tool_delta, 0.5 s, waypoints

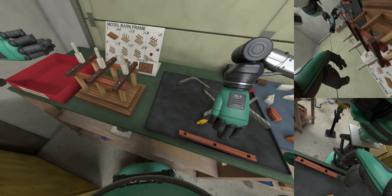R 251 306 125, 18 98 -3, -40 5 -92, 26, tips 15 26 124, 24 67 125, 6 67 125, -10 40 66, -21 39 60. L -359 152 369, 43 1 90, -90 -1 43, 27, tips 15 -26 125, 24 -68 126, 6 -68 125, -10 -40 67, -22 -39 59. Base. Camera 449, 1 78 63, 100 -1 0

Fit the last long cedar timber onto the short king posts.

R520512589496504492501t500500500i500501500m500500500r500500500l500500500 L500500500500500500501t500500500i500500500m499500500r500500500l500500500 B500500500
